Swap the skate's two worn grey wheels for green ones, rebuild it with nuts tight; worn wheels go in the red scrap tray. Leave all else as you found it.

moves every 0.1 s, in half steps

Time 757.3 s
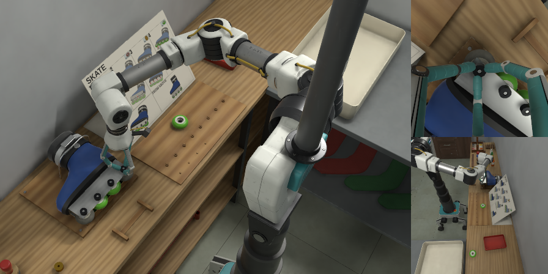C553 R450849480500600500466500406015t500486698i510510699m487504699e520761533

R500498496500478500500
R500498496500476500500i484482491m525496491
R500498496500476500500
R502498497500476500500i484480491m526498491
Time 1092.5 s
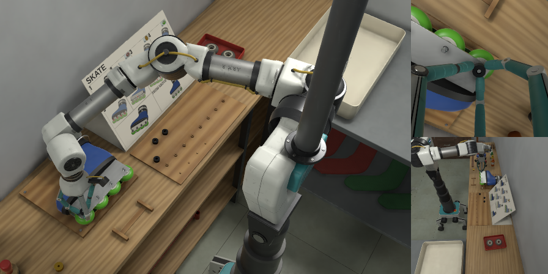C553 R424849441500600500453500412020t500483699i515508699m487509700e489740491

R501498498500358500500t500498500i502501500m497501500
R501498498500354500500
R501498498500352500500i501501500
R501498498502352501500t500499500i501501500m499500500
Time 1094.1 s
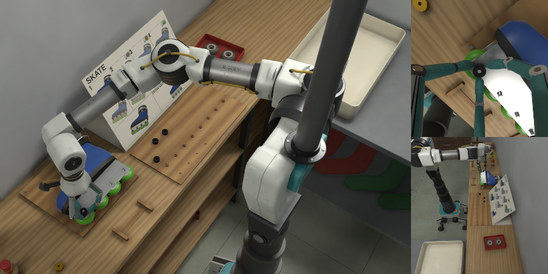C553 R424849441500600500509500600027t500481699i517510700m483510700e490747494

R501498498501350498500
R501500498501350498500
R501498498501352498500
R502498497500352500500
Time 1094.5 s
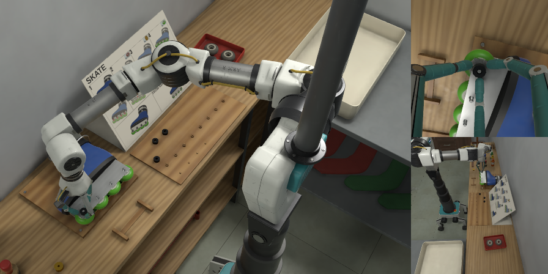C553 R424849441500600500428500569027t500481699i517510700m483510700e490749494

R502498497500352500500t500503500i497499500m503498500
R501498498500352500500t500505500i495498500m505497500
R499498497500360500500
R499498497500400500500t500505500i496497500m501500500
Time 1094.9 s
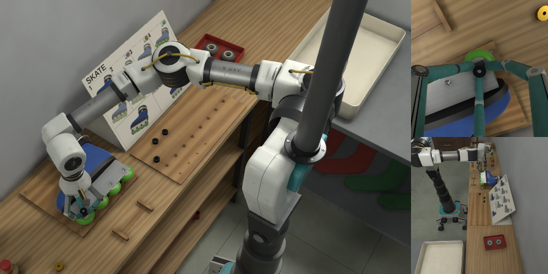C553 R424849441500600500401500489019t500484700i513508700m486508700e491750495

Rt500502499i498498499m503499499
Rt500506498i494495497m508495497
Rt500508497i491494496m512493496
Rm511494496
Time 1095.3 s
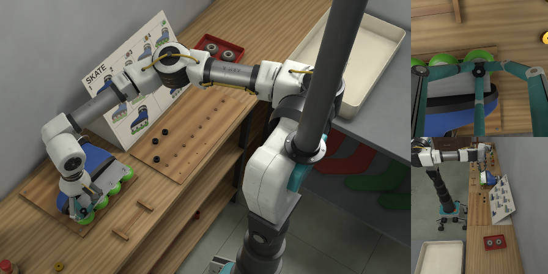C553 R424849441500600500406500467017t500485699i512508699m487507700e491750495

Rm510494496
hold
R501498498502524501500
R501500498500566500500e498494496
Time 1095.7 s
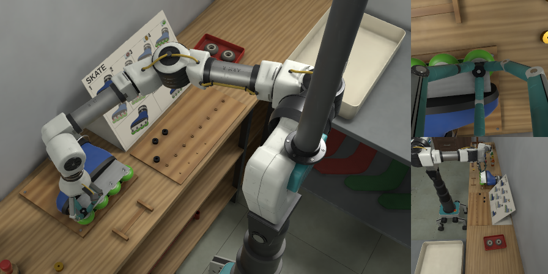C553 R424849441500600500405500470017t500485699i512507699m487507699e491750495

R501500498500606500500
R501500498500628500500m508492497
R502500497500634500500
R502500497500636500500t500509497i489494496m508491496
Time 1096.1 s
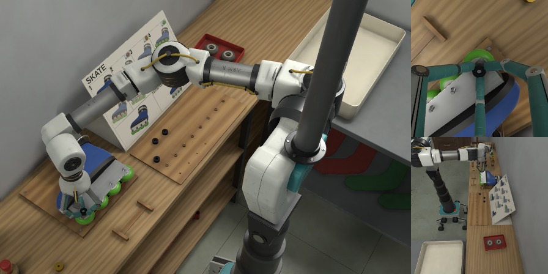C553 R424850441500600500407500537016t500485699i513507699m488508699e490749494

R502500497500636500500t500510497i488494496m510490496
R502498497500636500500t500511496i486493495m511488495
R502498497500634500500
R502498497499634502500i487492495
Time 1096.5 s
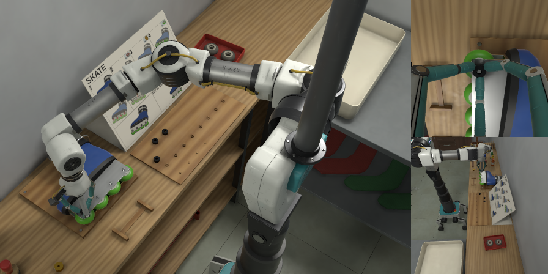C553 R424850441500600500463500593016t500486699i512508699m488508699e490748494

R502498497499634502500t500510497
R502498497500636500500
R502498497500624500500
R500498496500602500500e497492493
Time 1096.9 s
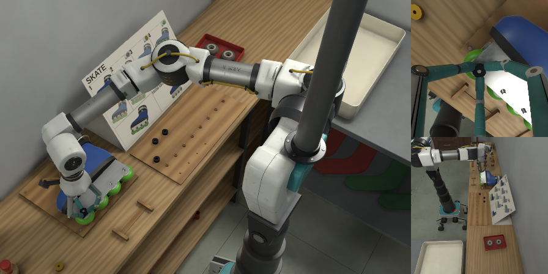C553 R424850441500600500541500591016t500486699i512507699m488508699e490747494

R500498496500580500500
R500498496500570500500m510487495
R500498496500566500500
R500498496500566500500
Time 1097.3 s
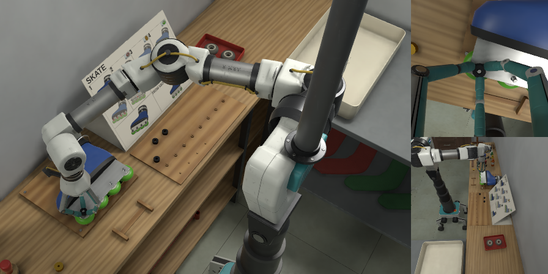C553 R425850441500600500577500564016t500485699i512507699m488508699e490746494

R500498496500564500500
R499498497500564500500
R499498497500566500500
R499498497500566500500
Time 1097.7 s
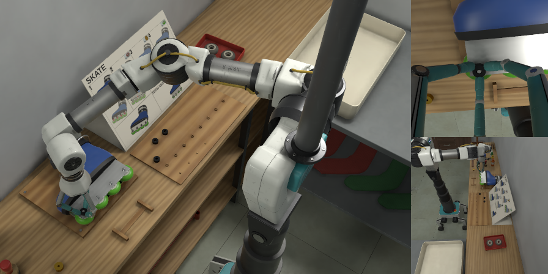C553 R425850441500600500596500529016t500485699i512507699m488507699e490746493

R499498497502566501500
R499498497502566501500i486494495m509486495
R499498497500566500500
R499498497500566500500i485496495m508484495
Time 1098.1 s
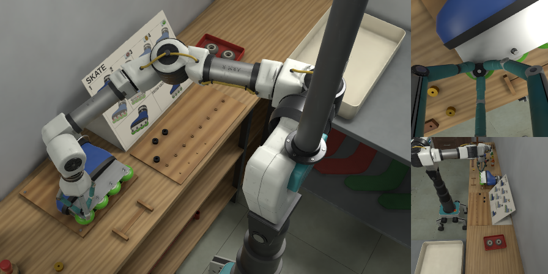C553 R425850441500600500600500490016t500485699i514505699m490509699e490745493

R501498498500498500500
Ri484498495m507483495
hold
Ri483495494m512497496
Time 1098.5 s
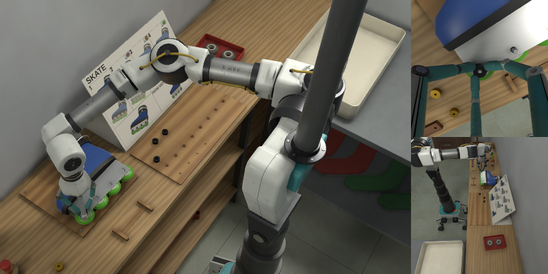C553 R424850441500600500600500491016t500486699i513507699m485499699e490745493

Ri484494494m513499496
Rt500509497i486494495m512499497
Rt500504499i494497498m505499499
R502496497t500499500i500501500m499499500
R502494497t500499500i501501500m499500500
Rt500498500i501501500m498500500
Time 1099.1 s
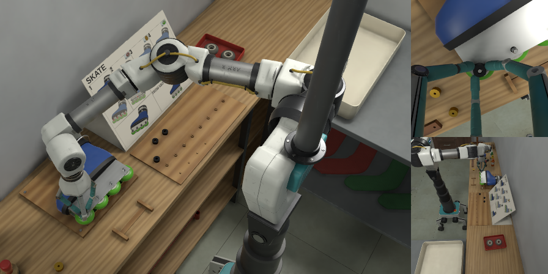C553 R424849441500600500600500491019t500484699i514509700m484500699e490745493

Rt500498500i501501500m498501500
Rt500496500i503502500m496502500
Rt500496500i503502500m496506500
Ri503501500m498507500
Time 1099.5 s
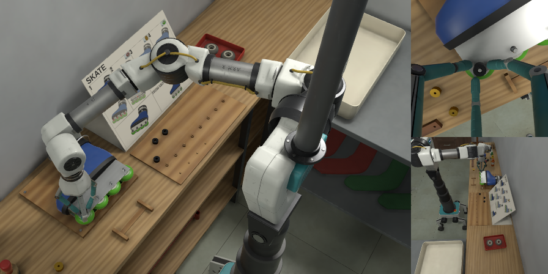C553 R424849441500600500600500491028t500480699i517511700m480505699e490745493

Rm500506500
Rt500499500m501504500
hold
hold
R503500499500508500500m500501500
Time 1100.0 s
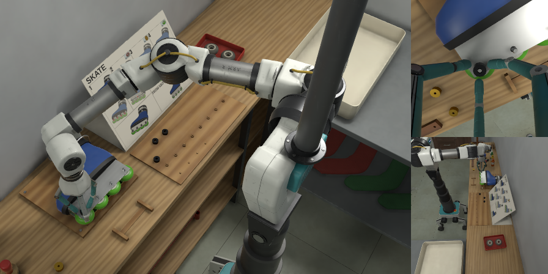C553 R424849441500600500600500491030t500479699i518511700m481510699e490745493

R503500499500518500500
R503500499500524500500
R501500498500522500500
R501498498500516500500
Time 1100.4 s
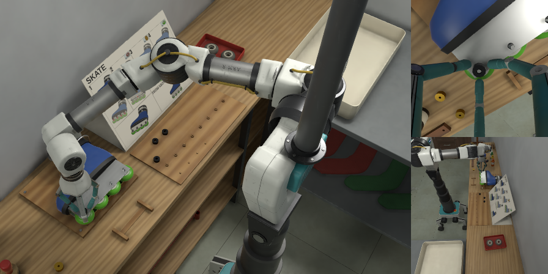C553 R425849441500600500598500478030t500479699i518511700m481511699e490745493

hold
R501498498
Rt500502500i497498500m502499500
Rt500504500i495497500m504498500
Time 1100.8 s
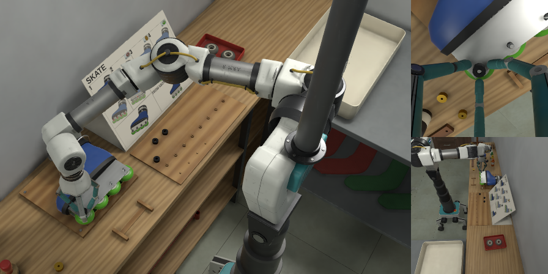C553 R425849441500600500597500476027t500480699i517510700m482510699e490745493

Rm504498500
Rt500504500i495497500m504498500
Rt500504500i495497500m504498500
Rt500504500i499500500m504498500
Rt500503499i495497498m504497498
Rt500509497i486492494m512493495
Rt500511496i484490493m514492494
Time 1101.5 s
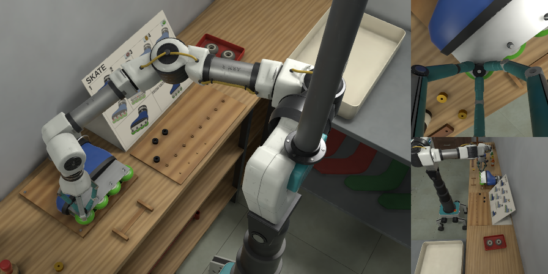C553 R425849441500600500597500476016t500485699i512507699m487507699e490745493

Ri485491494
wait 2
R501500498500516500500
R501500498500532500500
R501500498500544500500
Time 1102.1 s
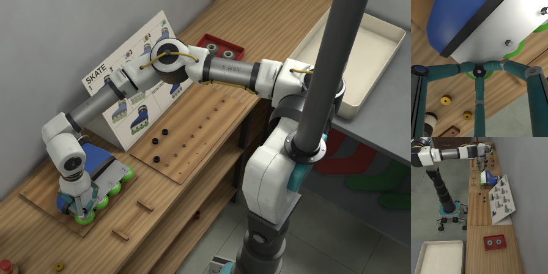C553 R425850441500600500594500465016t500485699i512506699m488508699e490745493

R501500498502546501500
R501500498502540501500i483493494m513491495
R502500497500530500500
R501500498500524500500t500511496i480494493m515487493
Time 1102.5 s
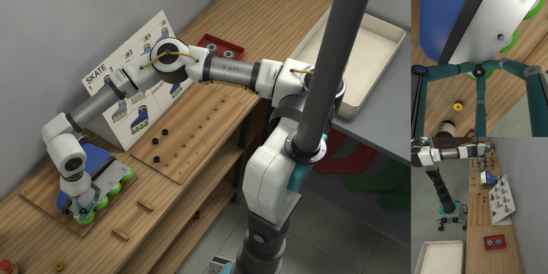C553 R425850441500600500584500445016t500486699i512504699m489509699e490744493

R499500497500522500500t500513495i478494492m516485492
R499498497500522500500t500514495i477495491m517484492
R500498496500520500500
R500498496500520500500i476496491m516482491
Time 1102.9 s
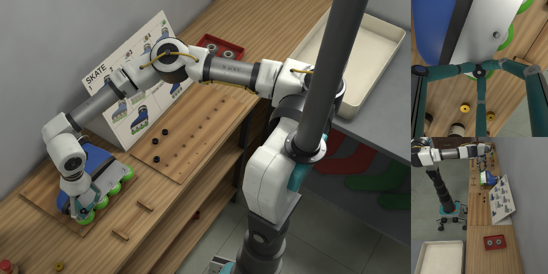C553 R425850441500600500576500435015t500486698i512503699m489510699e490744493

R500498496500520500500i476497491
R500498496500522500500
R500498496500522500500i475499492m514480492
R500498496500522500500i474500492m514479492
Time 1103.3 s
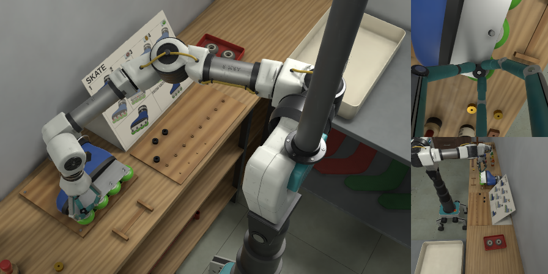C553 R425850441500600500567500426015t500486698i512502699m490511699e490744493

R500498496500520500500i474501492m513478492
R500498496500518500500i474502491
R500498496502512501500i474503491m513477491
R500498496502510501500
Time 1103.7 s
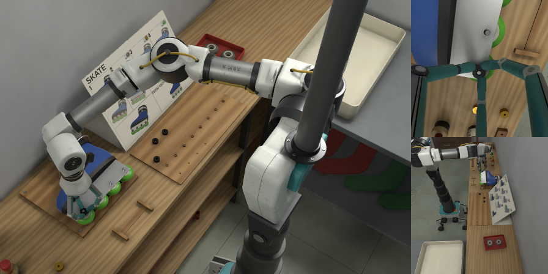C553 R425850441500600500560500420015t500486698i512502699m489511699e490744493

R500498496500508500500m512475491
R498498496500508500500
R498498496500508500500
R499498495500508500500
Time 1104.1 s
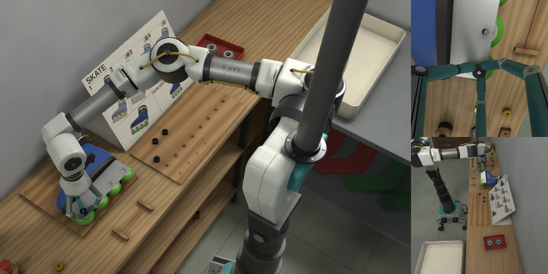C553 R425850441500600500557500418015t500486698i512502699m488510699e490744493

R500498496499508502500
R499498497499508502500
R499498497500508500500
R498498496500508500500
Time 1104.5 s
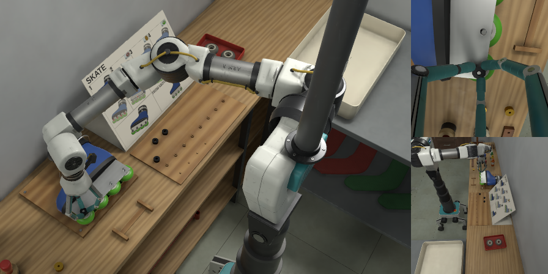C553 R425850441500600500553500415015t500486698i512502699m488510699e490744493

R499498495502510501500
R499498495502514501500
R498498496500516500500
R498498496500514500500
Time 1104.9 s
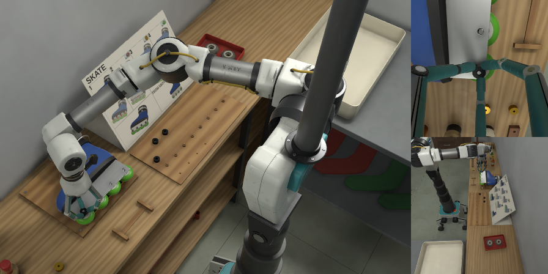C553 R425850441500600500547500412015t500486698i512502699m488510699e490744493

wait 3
R499496497t501510497i484497495m510482494
Rt500503499i493501498m503494498
R499494497t500499500i500501500m499500500
Rt500499500i500502500m498501500
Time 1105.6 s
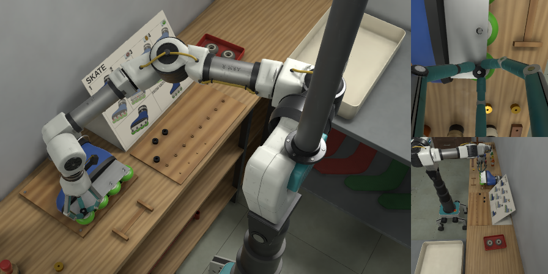C553 R425849441500600500545500411018t500485698i514502699m488511699e490744493

Rt500498500i501502500
Rt500498500i501502500m498501500
Rt500494500i505505500m495502500
Rt500494501i507509500m494501501
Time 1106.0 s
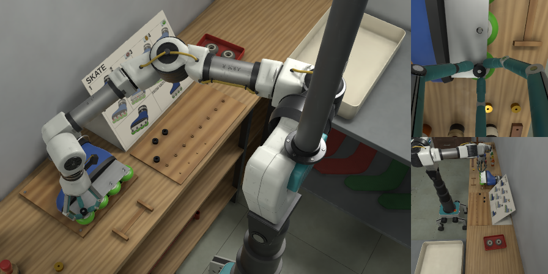C553 R425849441500600500545500411025t500481698i517505699m484512699e490743493

Rt500495501i505507500m495500500
hold
Ri500501500
Rt500499500m499500500
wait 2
R502484497500498500500
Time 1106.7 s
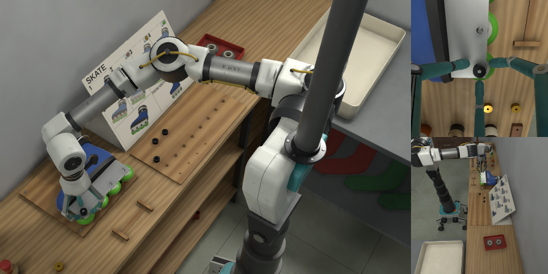C553 R425849441500600500545500411036t500476699i521512699m479512699e490743493

R503470499500494500500
R509458508500482500500t500505499i494497499m505497499
R522458522500464500500t500501500i499500500m501500500
R546470551500444500500t500504499i494497499m505497499
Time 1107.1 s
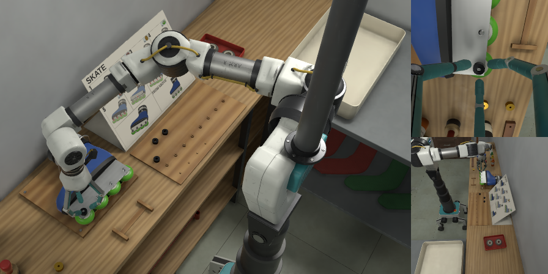C553 R426843443500600500553500415030t500479699i518510699m482511699e491739496

R569484579500426500500t500498501i502501501m498501501e544470594
R586494601500416500500
R594498608501410498500
R597498610501408498500t500499500i501501500
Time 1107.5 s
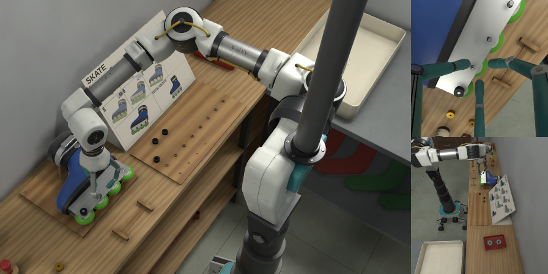C553 R439842459499600500586501449033t500477700i520511700m480511700e500734514

R597498610501406498500
R595498611501406498500
R595498611501406498500e598488594
R594498608501406498500
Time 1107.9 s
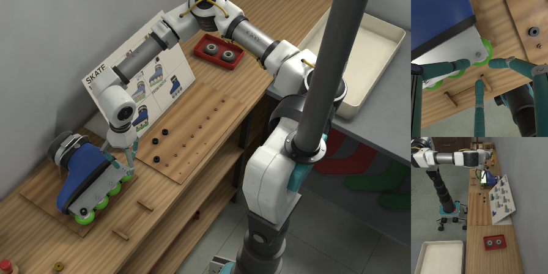C553 R455842479499600500600501503034t500476700i520512700m480512700e516732533

R594502608501406498500
R589520600501400498500
R579544590501394498500
R556574562501398498500e553536532
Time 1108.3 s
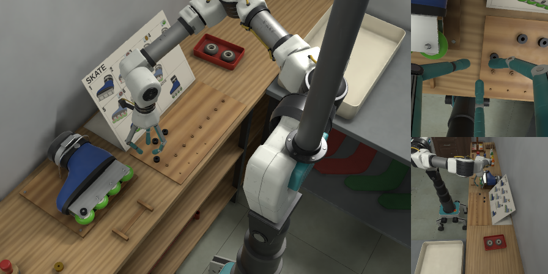C553 R470845497499600500581501558034t500476700i520512700m480512700e534732546

R533592534501408498500
R512584512501430498500
R503562499501452498500
R499534497502474501500
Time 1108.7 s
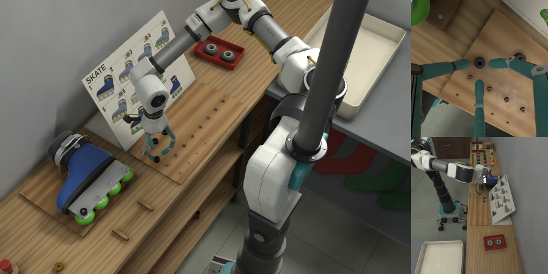C553 R475859502500600500546500589034t500476700i520512700m480512700e535740547

hold
hold
hold
R501510498
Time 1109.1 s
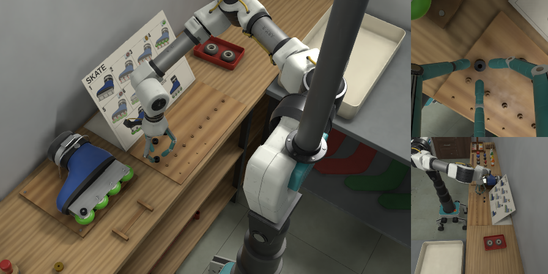C553 R474861502500600500542500591034t500476700i520512700m480512700e535741547

R501522498
R503530499
R503528499
R501518498
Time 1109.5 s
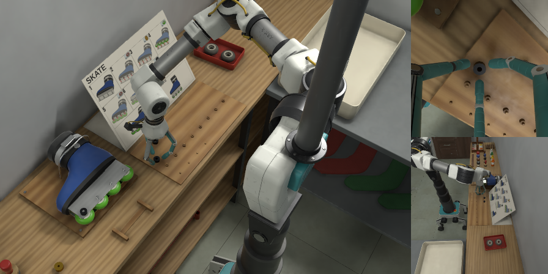C553 R475866502500600500542500591034t500476700i520512700m480512700e534744546

hold
R499500497500500500500
Rt500503500i497498500m503498500
R501498498t500506500i495497500m504497500
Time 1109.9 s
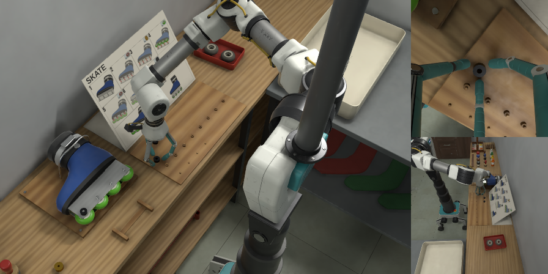C553 R475867502500600500542500591032t500477700i519511700m481511700e534745546

Rm505497500
Rt500506500i495497500m505498500
Rt500505500i495497500m505498500
Rt500506500i495497500m505497500
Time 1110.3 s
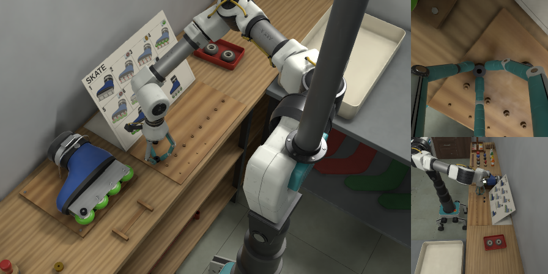C553 R475867502500600500542500591019t500484700i514508700m486508700e534745546

Rt500503499i497498499m503498499
Rt500506497i492495496m508495496
Rt500510496i486492494m513492494
Rt500512496i486492494m514491494
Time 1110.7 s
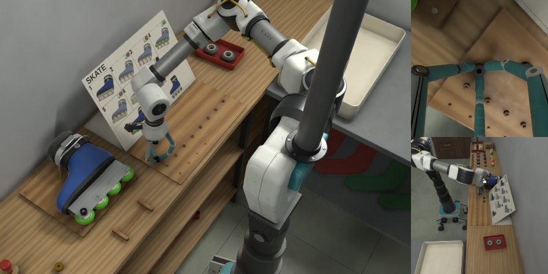C553 R475867502500600500542500591016t500485699i512507699m488508699e534745546

Rt500510497i489493496m511493496
Rt500508498i491494497m508494497
hold
hold
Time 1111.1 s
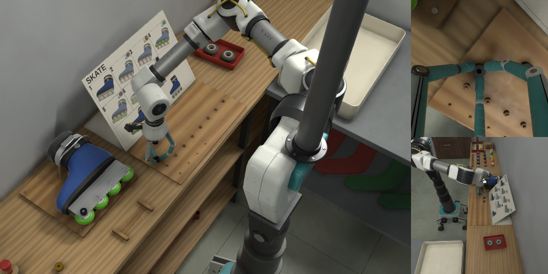C553 R475867502500600500542500591016t500485699i512508699m488508699e534745546

R499482497
R499466497500496500500
R499444497500480500500
R502430497500460500500
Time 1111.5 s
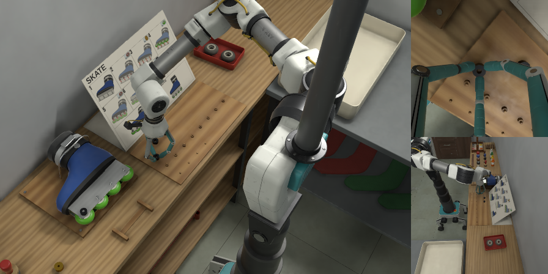C553 R475863502500600500539500592016t500485700i512508699m488508699e535742547

R496406491500432500500e515444509
R487392483500410500500
R465402458501394498500
R442430430501386498500t500509497i490492496m510493496
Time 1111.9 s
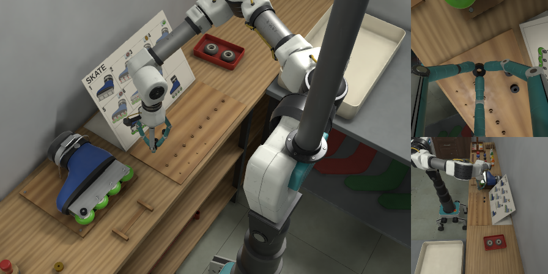C553 R472846500499600500492500600016t500485700i512508699m488508699e536732547

R420462405501386498500t500510496i489491495m511492495
R407484390500388500500t500512496i487491495m512491495e399508432
R403494386500390500500
R401498385500392500500
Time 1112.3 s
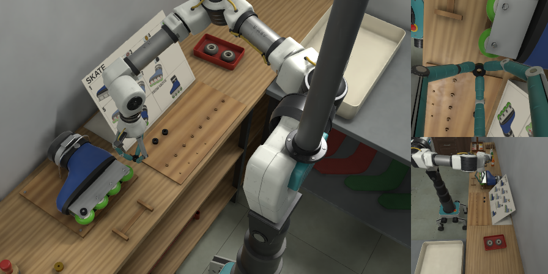C553 R458842483500600500431500572016t500485699i512507699m488507699e519733535

R401496385500392500500t500511496
R405498387499392502500
R411500393499396502500t500509497i489492495m510493496
R419504405499406502500t500510497i488492495m511492496
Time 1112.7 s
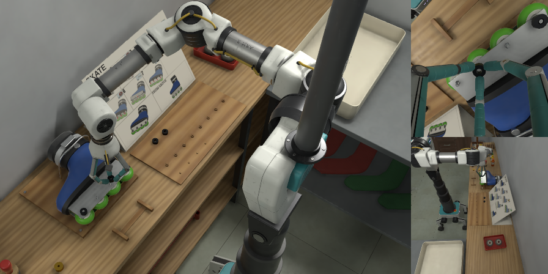C553 R441842463501600500401501516016t500485699i512507699m488507699e503738519

R443512431501426503500t500511497i487491495
R466520459501446503500t500510497i489492496m509492496
R487518483501468503500t500508498i492494497m507493497
hold
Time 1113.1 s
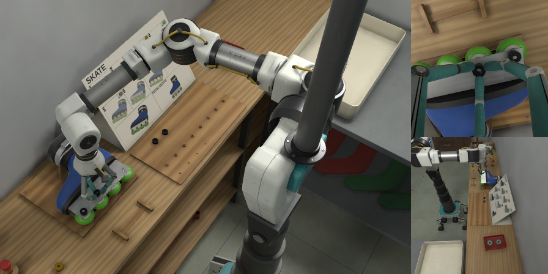C553 R433845454500600500402501479016t500485699i512507699m488507699e497743509

Rm508494497
hold
hold
R502500497500490500500
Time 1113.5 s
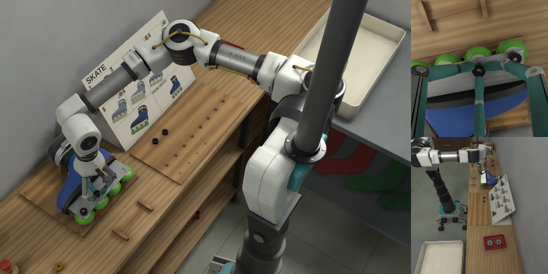C553 R433845454500600500403500477016t500485699i512507699m488507699e497743509

R502502497500482500500
R503506495500476500500
R502508497500478500500
R502510497
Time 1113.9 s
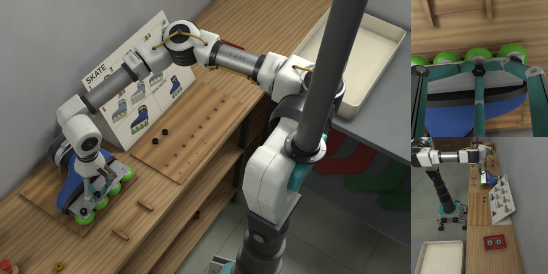C553 R433846454500600500406500466016t500485699i512507699m488507699e497744509

R502512497
hold
hold
Rt500509497i491492496m510492496
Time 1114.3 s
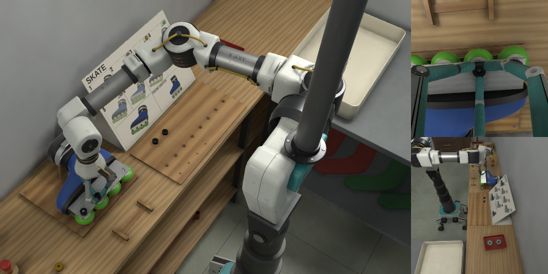C553 R433848454500600500407500464017t500486699i512507699m487508699e497745509

Rm509492496
Rt500508498i492492497m508493497
R502498497500508500500t500509497i490491495m511491495
R501498498500548500500t500510497i488490495m512491495e496496495
R501498498500596500500m513490495
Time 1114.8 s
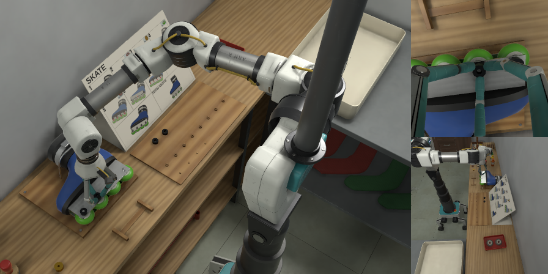C553 R433848454500600500403500478016t500486699i512507699m488508699e497745509

R501498498500632500500t500511497
R501498498500646500500i487491495m512489495
R501498498500650500500
R499498497500650500500e498492496
